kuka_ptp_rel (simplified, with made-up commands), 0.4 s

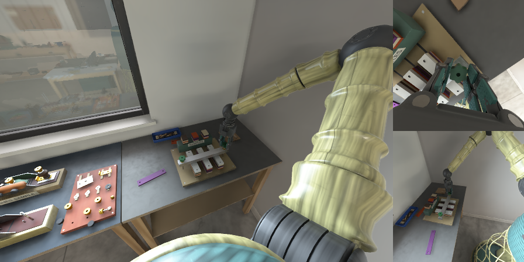R joints 153 57 -7 114 -73 -46 -86, 570 -559 119, 0 0 -100, -94 -33 0, 34. Torso joints 776. Base. Camera 122 -49 757, 65 -43 -63, -55 -83 0

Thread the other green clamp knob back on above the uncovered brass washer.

PTP_REL {A1 -0.89, A2 0.47, A3 0.53, A4 -0.28, A5 -0.63, A6 0.10, A7 0.28}
GRIP(25.1)
